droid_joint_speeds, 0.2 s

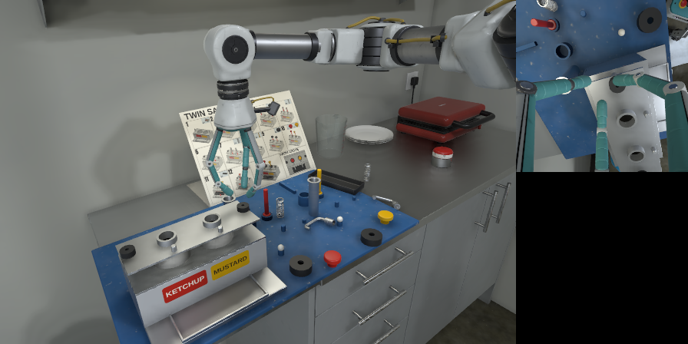R joints 52 81 -48 103 -95 95 124, 427 -437 179, 1 0 -100, 25 97 0, 35, tips 0 -24 199, 21 12 199, -20 12 199. Torso joints 498. Base. Camera 381 203 525, 1 -90 -43, -100 2 -6

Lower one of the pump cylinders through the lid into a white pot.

[-0.34, 0.82, -0.16, 0.26, 0.39, -0.63, -0.36, 0.80, 0.000, 0.000, 0.000, 0.000, 0.000, 0.000, 0.000, 0.000, 0.000, 0.000, 0.000, 0.000, 0.00]
